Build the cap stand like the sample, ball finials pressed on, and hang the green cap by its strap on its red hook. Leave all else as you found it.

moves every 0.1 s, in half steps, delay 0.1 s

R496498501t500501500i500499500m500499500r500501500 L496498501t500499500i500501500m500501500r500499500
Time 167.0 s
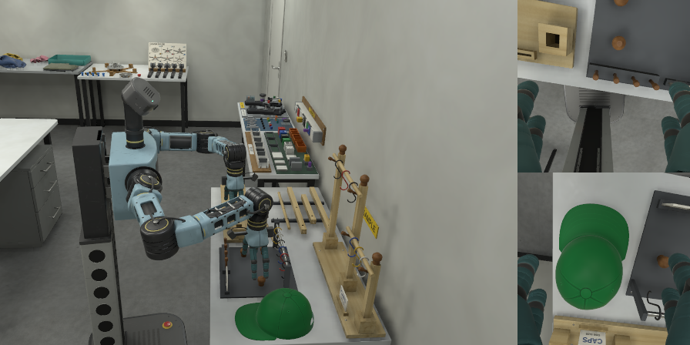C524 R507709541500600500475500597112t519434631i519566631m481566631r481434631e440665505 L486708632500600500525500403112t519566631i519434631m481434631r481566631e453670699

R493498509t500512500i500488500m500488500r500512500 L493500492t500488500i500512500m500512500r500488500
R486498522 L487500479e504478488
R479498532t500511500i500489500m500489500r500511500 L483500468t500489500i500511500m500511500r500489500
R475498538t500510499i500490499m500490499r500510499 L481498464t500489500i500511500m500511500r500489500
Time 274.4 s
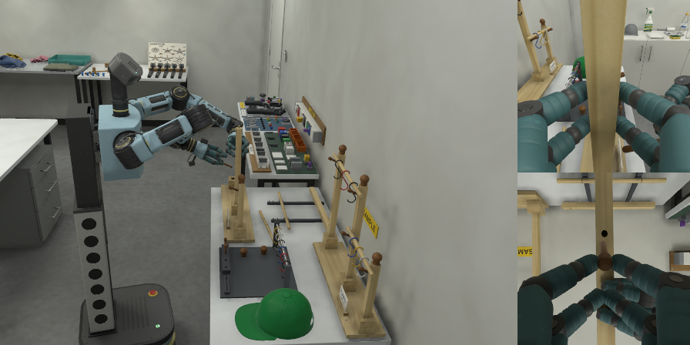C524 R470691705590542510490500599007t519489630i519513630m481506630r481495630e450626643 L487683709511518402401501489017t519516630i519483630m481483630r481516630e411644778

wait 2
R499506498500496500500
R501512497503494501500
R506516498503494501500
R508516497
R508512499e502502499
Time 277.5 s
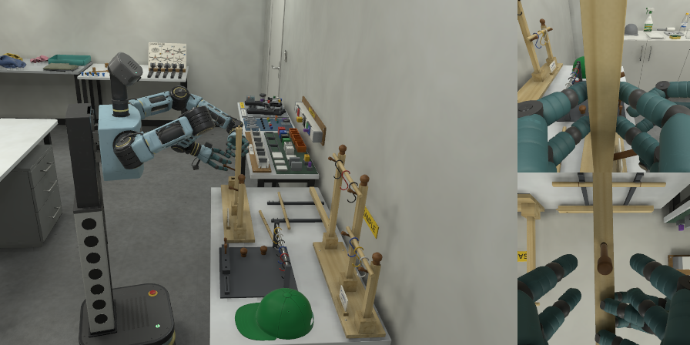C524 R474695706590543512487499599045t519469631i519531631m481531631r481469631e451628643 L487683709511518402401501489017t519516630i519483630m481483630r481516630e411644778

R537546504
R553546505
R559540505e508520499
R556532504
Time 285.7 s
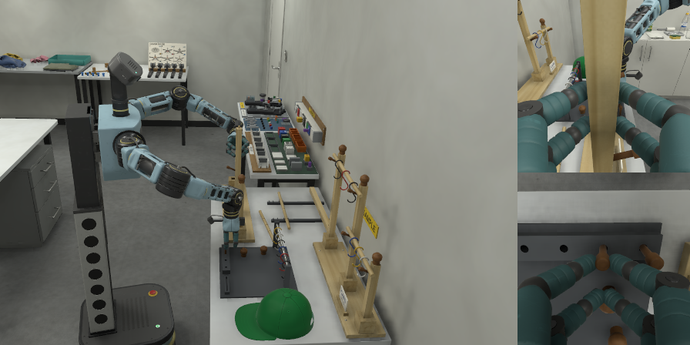C524 R484749623500600500491500600007t519487630i519511631m481506630r481494630e438657575 L487683708511518402401500489017t518516630i519483630m481483630r481516630e411644778

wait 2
R500488500
R499478498
R500458500
R500440500
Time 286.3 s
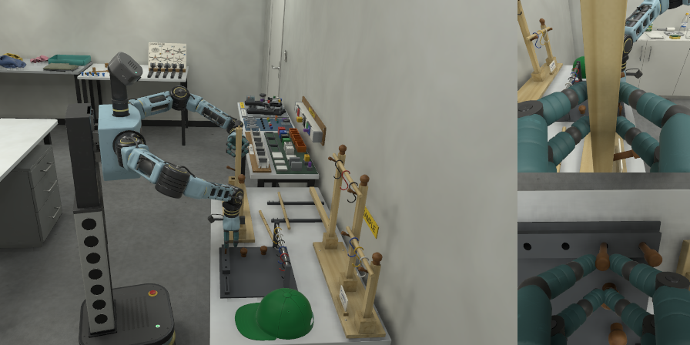C524 R484747623500600500492500600007t519487631i519511631m481506630r481494630e437656574 L487683708511518402401500489017t518516630i519483630m481483630r481516630e411644778

R500414506498500494500
R499390511497502491500e478472484
R496372520495502485500
R494364525493502481500
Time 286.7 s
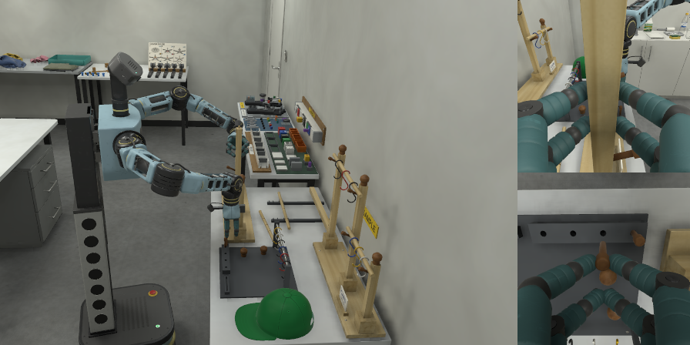C524 R485732624504600499492501600007t519487631i519511631m481506630r481494630e434654571 L487683708511518402401500489017t518516630i519483630m481483630r481516630e411644778

R491362535495500479500
R489362542494500477500
R486364551495500474500
R483368561497500472500
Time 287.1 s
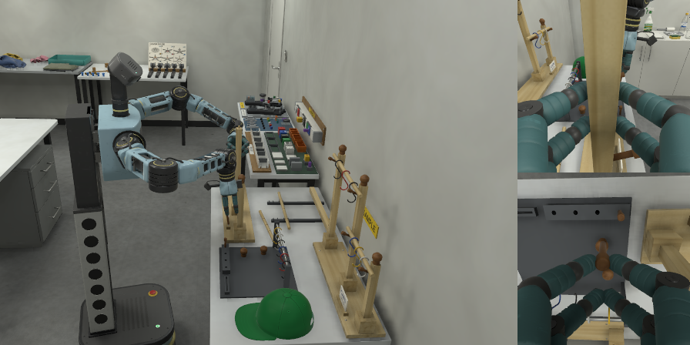C524 R484710630516599496493505600007t519487631i519511631m481506630r481494630e431650569 L487683708511518402401500489017t518516630i519483630m481483630r481516630e411644778

R480374570498498471500e521454524
R476380578500498468500e526446533
R475386587501496466500e531440542
R471392593503496465500e533436552
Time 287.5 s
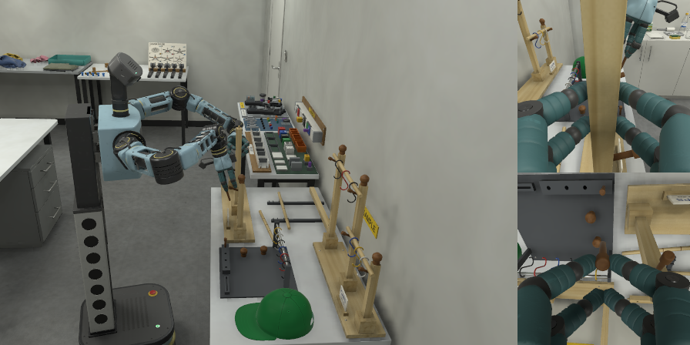C524 R482689641533594495493508599007t519487631i519511631m481506630r481494630e433643572 L487683708511518402401500489017t518516630i519483630m481483630r481516630e411644778

R469398602504496463500
R466406605506496462500
R466414611507496459500
R464422616507496459500
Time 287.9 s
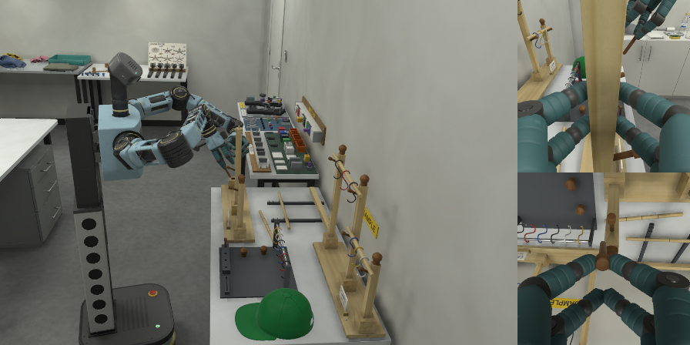C524 R477672658552585497493508599007t519487631i519511631m481506630r481494630e439632582 L487683708511518402401500489017t518516630i519483630m481483630r481516630e411644778

R463428621508494457500e525428603
R462434623510494456500e516428613
R461440626512494456500e508432620
R459446626512494456500e500438629
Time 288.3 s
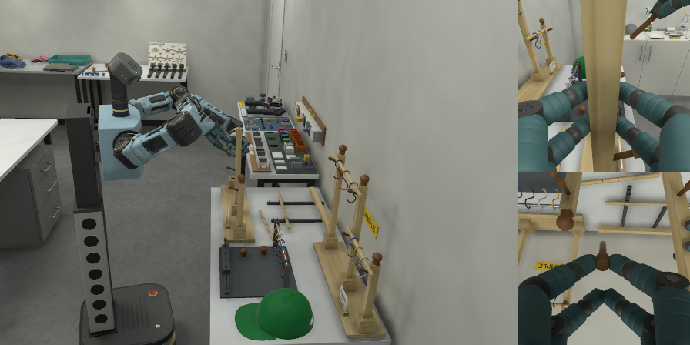C524 R473660677571570502492505600007t519487631i519511631m481506630r481494630e444620598 L487683708511518402401500489017t518516630i519483630m481483630r481516630e411644778

R460450628512494454500e492446636
R465456624512494456500e482458633
R490468599511496464500
R513480569509496476500
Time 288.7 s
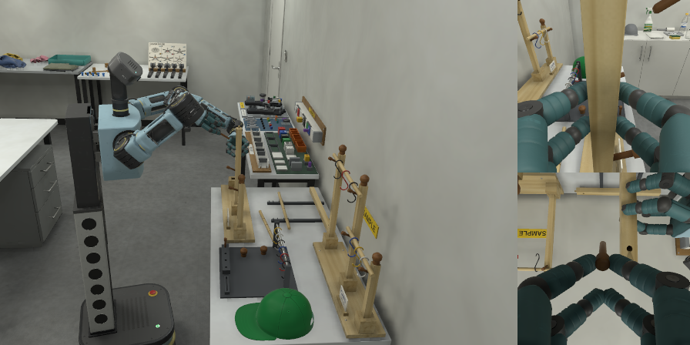C524 R467651699586550507490502600007t519487631i519511631m481506630r481494630e443610621 L487683709511517402401500489017t518516630i519483630m481483630r481516630e411644777

R522490535504498486500
hold
hold
hold
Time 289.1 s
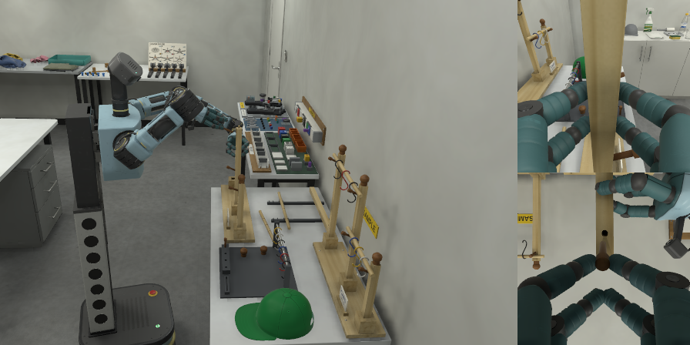C524 R470649705590542509490500599007t519487631i519511631m481506630r481494630e442609629 L487683709511517402401500489017t518516630i519483630m481483630r481516630e411644778

Ri500485494
hold
R499500498
hold
R499502496
hold
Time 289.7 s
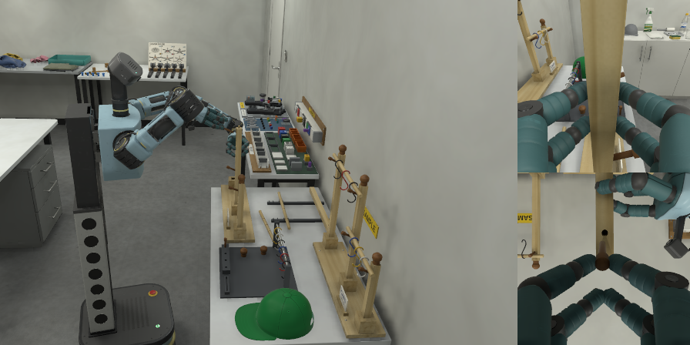C524 R470649705590542510489500599007t519487631i519511631m481506630r481494630e442609629 L487683709511517402401500489017t518516630i519483630m481483630r481516630e411644778

hold
hold
R499504498501498502500
R500510500503498503500
R503516503
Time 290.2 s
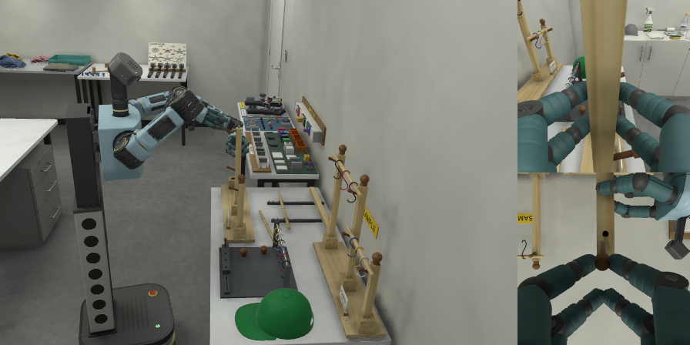C524 R470650705590542510489500599007t519487631i519511631m481506630r481494630e442609628 L487683709511517402401500489017t518516630i519483630m481483630r481516630e411644778

R505518502
R508512504
R509506501
R509502501 Li500541470
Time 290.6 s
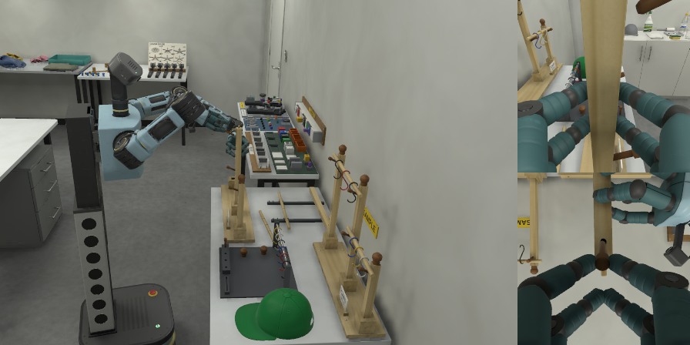C524 R471652706590543511489499599007t519487631i519511631m481506630r481494630e443611629 L487683709511517402401500489017t518516630i519483630m481483630r481516630e411644778

R510502499
R510502499
R508504499
hold
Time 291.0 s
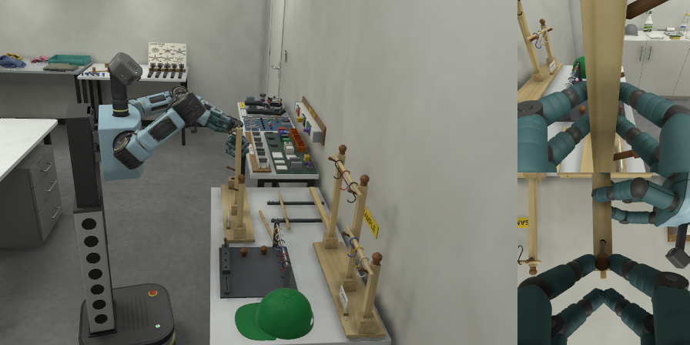C524 R473653706590543511489499599007t519487631i519511631m481506630r481494630e444611628 L487683709511517402401500489017t518516630i519483630m481483630r481516630e411644778

R502502499
hold
hold
R501500497500500500500t500505498i500489495m500492496r500508496
R499500498t500502500i500496499m500497499r500503499
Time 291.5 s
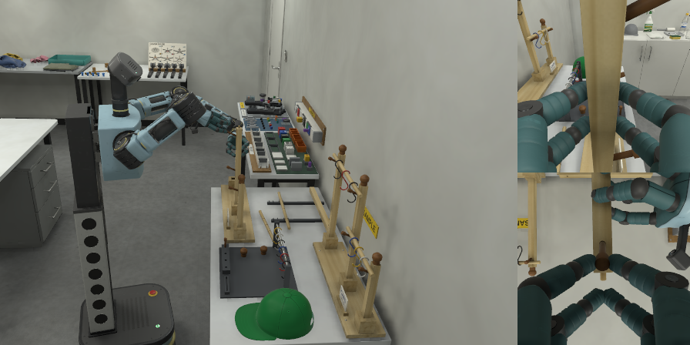C524 R474654706589543511488499599007t519487631i519511631m481506630r481494630e444612628 L487683709511517402401500489017t518516630i519483630m481483630r481516630e411644778

R499498498t500499500i500501500m500501500r500499500
Rt500497500i500504500m500503500r500497500
Rt500495500i500505500m500505500r500495500
Rt500483499i500518499m500520500r500481500
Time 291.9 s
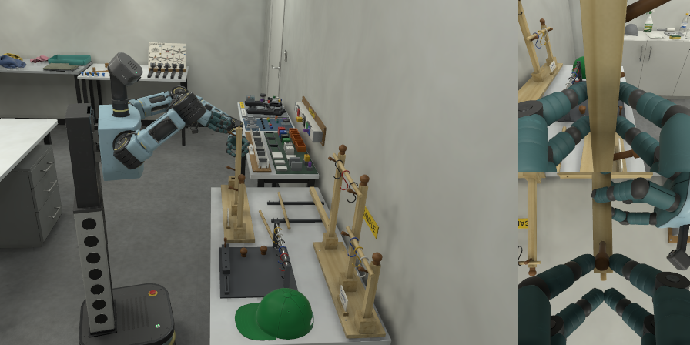C524 R474653706589544511488499599011t519485631i519512631m481507630r481492630e444612628 L487683709511517402401500489017t518516630i519483630m481483630r481516630e411644778

Rt500484500i500518500m500522501r500478501
Rt500489500i500514500
Rm500510500
R497500499
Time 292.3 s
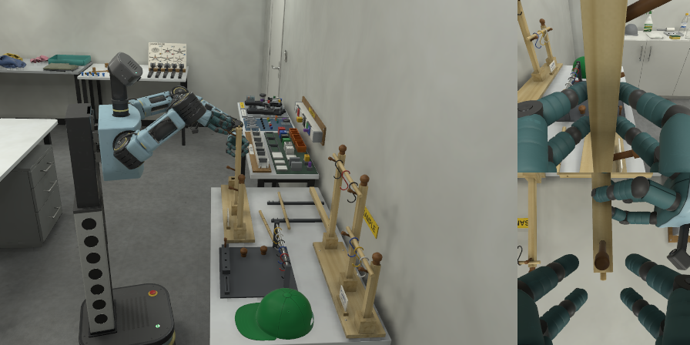C524 R474653706589543511489499599043t519469631i519529631m481526631r481474631e444612628 L487683709511517402401500489017t518516630i519483630m481483630r481516630e411644778

hold
hold
R499500498r500499500
R504504499499500498500
R513508500499502498500
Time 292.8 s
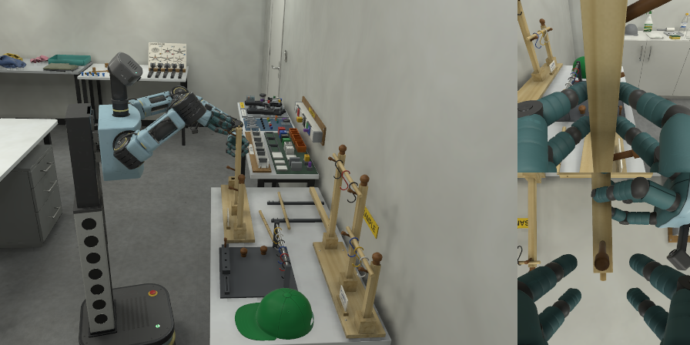C524 R474654706589543511488499599045t519469631i519531631m481531631r481469631e444612628 L487683709511517402401500489017t518516630i519483630m481483630r481516630e411644778

R526516502
R539522502499502498500
R554530503e513516500
R563532504
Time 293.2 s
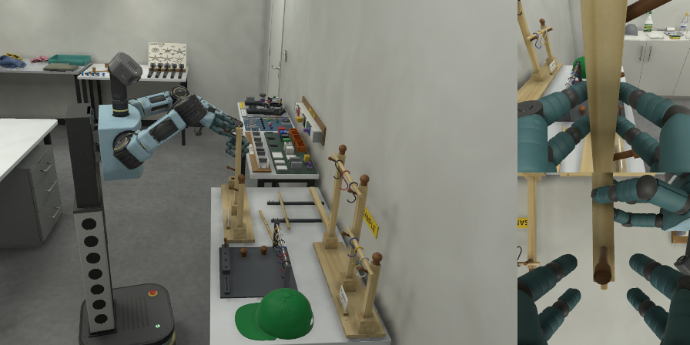C524 R479656706590543510490500599045t519469631i519531631m481531631r481469631e445613629 L487683709511517402401500489017t518516630i519483630m481483630r481516630e411644778

R561530504
R554526503
R541520503
R532514502
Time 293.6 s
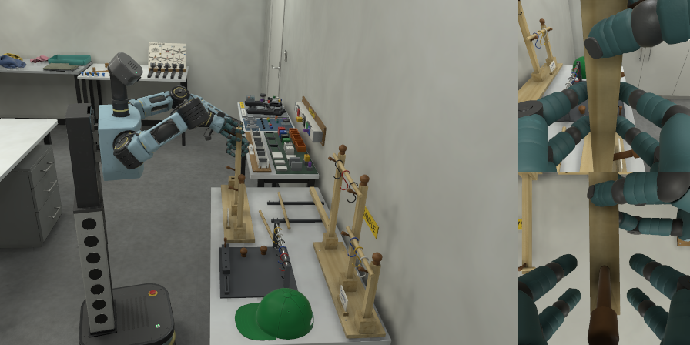C524 R489661707590542509490500599045t519469631i519531631m481531631r481469631e448616629 L487683709511517402401500489017t518516630i519483630m481483630r481516630e411644778

R526512502
R522510501 Lt500475488i499541469r499461472
R522510501
R523510500500500500500
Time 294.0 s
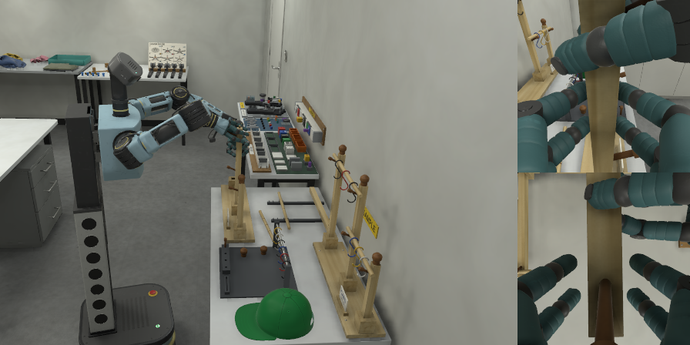C524 R492663708590542510489500599045t519469631i519531631m481531631r481469631e449618629 L487683709511518402401500489017t519516630i519483630m481483630r481516630e411644777

R523510500
R521510499
R516508499
hold
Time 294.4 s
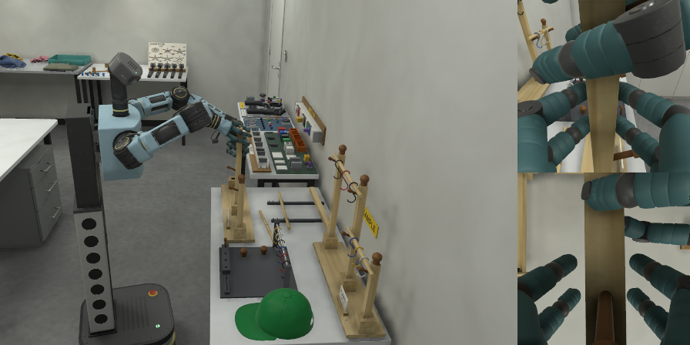C524 R495665708590543510489500599045t519469631i519531631m481531631r481469631e450619629 L487683709511517402401500489017t519516630i519483630m481483630r481516630e411644777

hold
R504502499t500501500i500498500m500498500r500502500 L493500498t500481492i499534479m499533481r499469482
R499500496i500499500m500499500r500501500 L492500503t500493498i500513495m500512496r500488496
R488494496 L491496522t500501500i500499500m500499500r500501500
R475488494 L488492544502500499500t500503500i500497500m500497500r500503500
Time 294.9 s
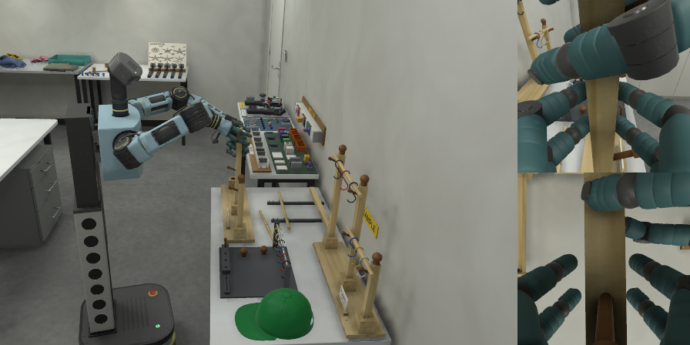C524 R495665708590543510489500599044t519469631i519530631m481530631r481470631e450620629 L487683709511517402401500489018t519516630i519482630m481482631r481516630e411644777

R449474492e487478498 L485492562505490496500t500505500i500496500m500496500r500505500
R419462492e478468499 L481492568509480490500t500510500i500492500m500492499r500510500
R392450488e473460501 L478496554514470487500m500493500r500508501
R379444480499500503500e472460497 L478502541516462486500i500496500
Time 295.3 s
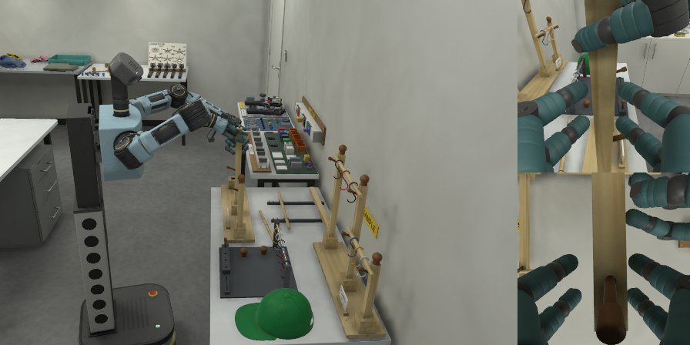C524 R489662707590543510489500599044t519470631i519530631m481530631r481470631e448617629 L486682717516519403401502484028t519522630i519477631m481477631r481521630e407642783

R392454450496498512500e479470463 L481506530518458485500
R418472416491494524500e487486418 L483508525519458483500r500502500
R451490383488492534500 L484510522519458483500
R478506362486490541500 L484510522520458485500r500501500
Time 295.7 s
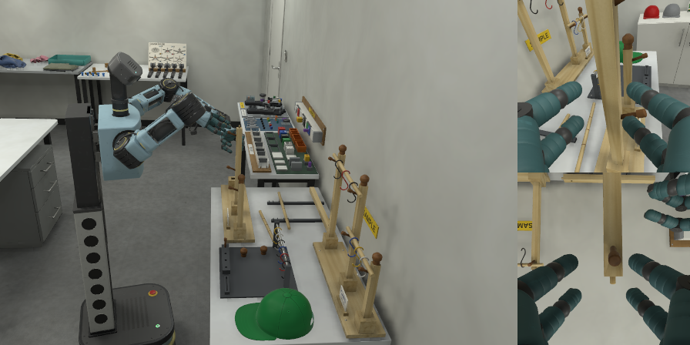C524 R471654701587547511488501599044t519470631i519530631m481530631r481470631e444611623 L483683724539526412408513463038t519528630i519473631m481473631r481527631e395638792

R500516354485490543500 L484510522520456485500
R515522353485492541500 L483508525520456485500
R528530359486492539500e466576353 L483508523519458483500
R538536364487494536500 L483510525518458483500
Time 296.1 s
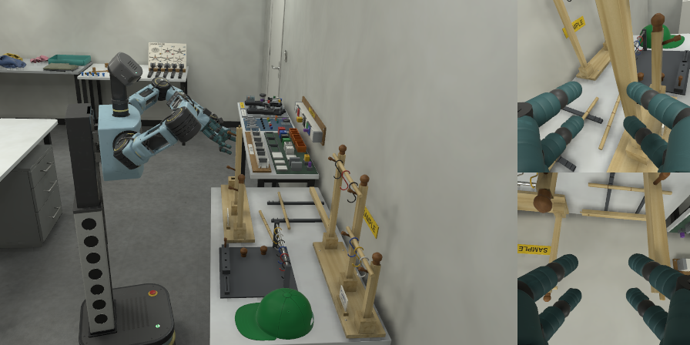C524 R470656679574566511481504598044t519470631i519530631m481530631r481470631e442619597 L482685728562530428422527444038t519528630i519473631m481473631r481527631e383640799

R549546371490496531500 L483512525518458485500
R556554375490498527500 L484512527520456485500
R561566384491500524500 L484512529520456485500
R564576391493502522500 L486510528519456483500
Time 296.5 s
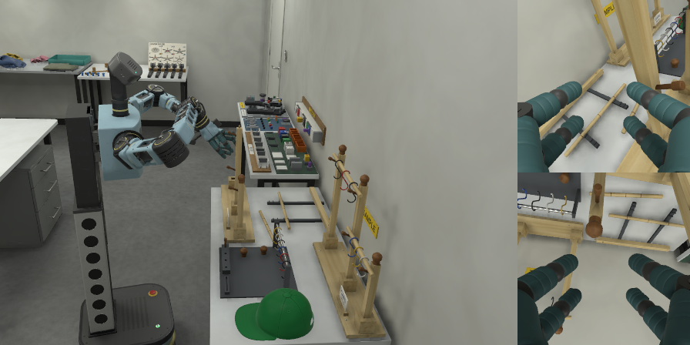C524 R477663657560579510476506597044t519470631i519530631m481530631r481470631e435633577 L480687732580530448440540431038t519528630i519473631m481473631r481528631e375651804

R564588402493504517500 L486508528519456481500
R562598411496506514500 L486508526519456481500
R558610423498508511500 L486508526517456481500
R553618433499510511500 L487508524518458483500
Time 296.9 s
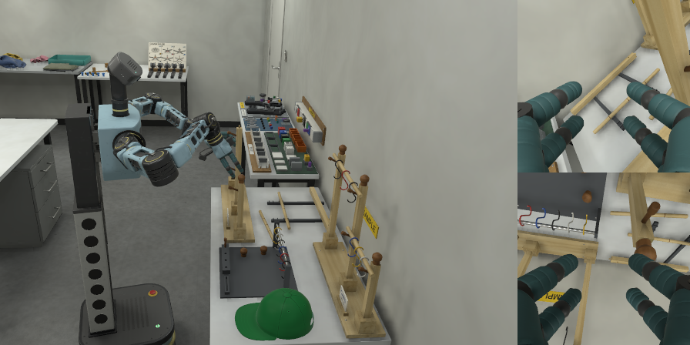C524 R487677641551586507477506597044t519470631i519530631m481530631r481470631e428644568 L478689738593526473462553424038t519528630i519473631m481473631r481528631e372661804

R542628445501510508500 L488508521514464487500
R533634455502510506500 L491506516511470488500
R520640466502510506500 Le519510493
R511644475504512505500e503518503 L495502504
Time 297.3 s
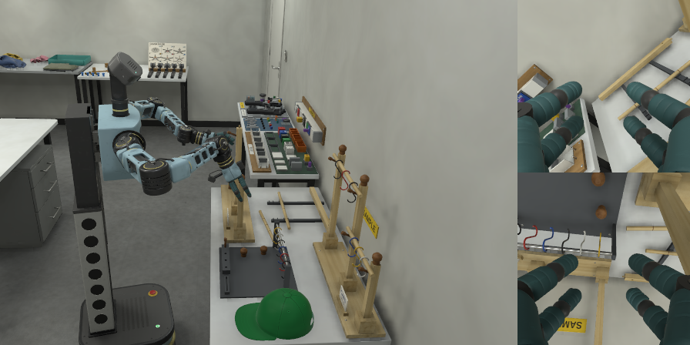C524 R495697631546589504481505598044t519470631i519530631m481530631r481470631e426651566 L477690742598520495484562423038t519528630i519473631m481473631r481528631e375666803

R504646482504512505500e513514508 L496500501502496499500
R503646484506512504500e522512514
R504642488505510502500
R507636489505508502500
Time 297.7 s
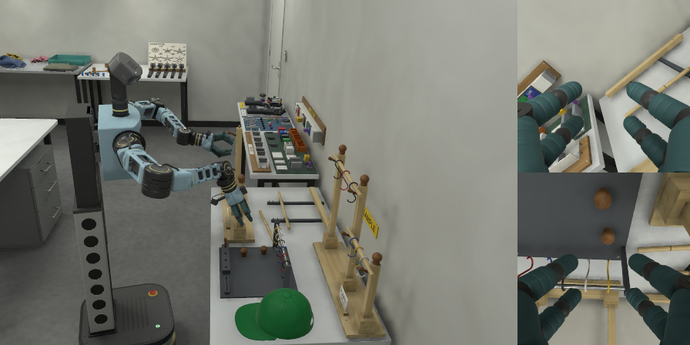C524 R497721627543590503488502599044t519470631i519530631m481530631r481470631e427653567 L476690742598518500488563423038t519528630i519473631m481473631r481528631e377666802

R509616495
R508592497
R504556501
hold
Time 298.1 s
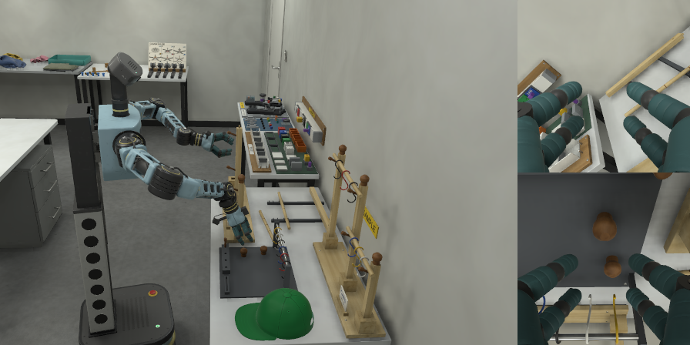C524 R499741626542590504491500600044t519470631i519530631m481530631r481470631e433656571 L476690742598518500488563424038t519528630i519473631m481473631r481528631e377666802

R498508501
hold
hold
hold
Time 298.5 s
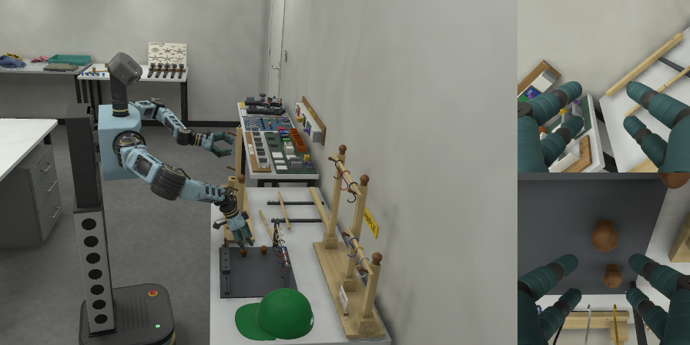C524 R499745626543590504491500600044t519470631i519530631m481530631r481470631e434657572 L476690742598518500488563424038t519528630i519473631m481473631r481528631e377666802

hold
hold
R498496501 L497498503
hold
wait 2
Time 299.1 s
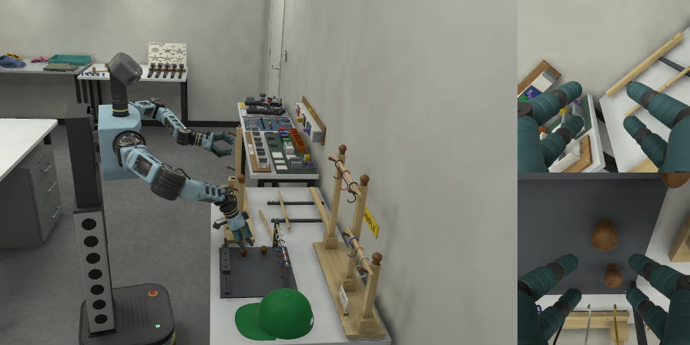C524 R499745626543590504491500600044t519470631i519530631m481530631r481470631e434657572 L476690743598518500488563424038t519528630i519473631m481473631r481528631e376666803

hold
R503512501
R505526502
R508540504
R508544504
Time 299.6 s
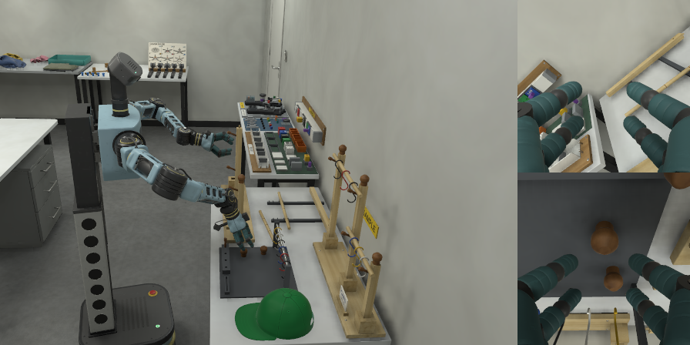C524 R500747626542590504491500600044t519470631i519530631m481530631r481470631e435657573 L476690743598518500488563424038t519528630i519473631m481473631r481528631e376666803

R505542502
R503534501500500500500
R498522501
hold
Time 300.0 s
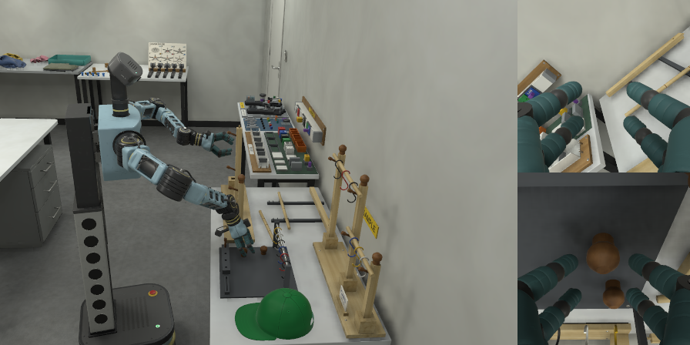C524 R501754627542590504491500600044t519470631i519530631m481530631r481470631e438660576 L476690743598518500488563424038t519528630i519473631m481473631r481528631e376666803

hold
hold
hold
Rt500512500i500488500m500488500r500512500
R499498498
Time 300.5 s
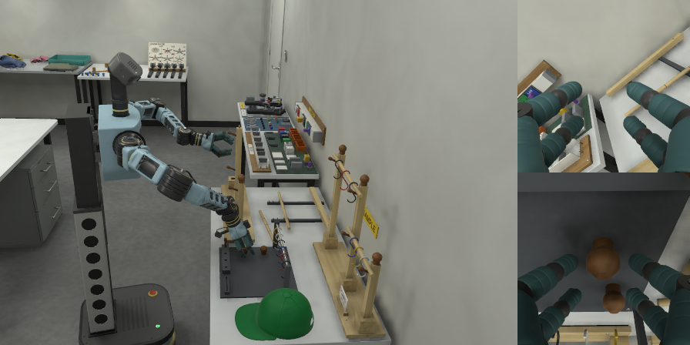C524 R501755627542591504491500600043t519470631i519530631m481530631r481470631e439660576 L476690743598518500488563424038t519528630i519473631m481473631r481528631e376666803

Rt500506500i500495500m500495500r500505500
Rt500504499i500493498m500493498r500507498
Rt500507497i500487496m500489496r500512496
Rt500512495i500481493m500483493r500518493
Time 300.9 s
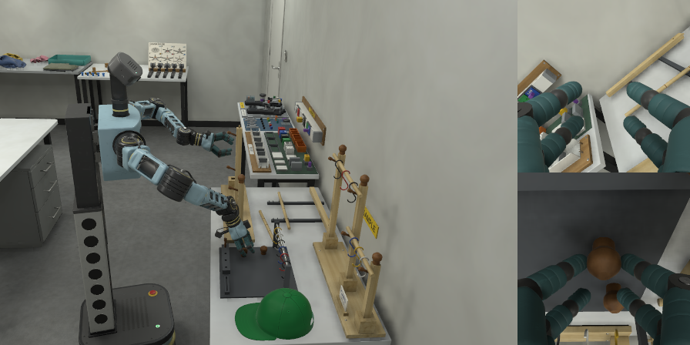C524 R501755626542591504491500600026t519479631i519521631m481519630r481480631e439660576 L476690743598518500488563424038t519528630i519473631m481473631r481528631e376666803

Rt500511496m500486495r500514495
Rt500512496i500481493m500490496r500509496
Rt500511497m500495499r500504499
hold
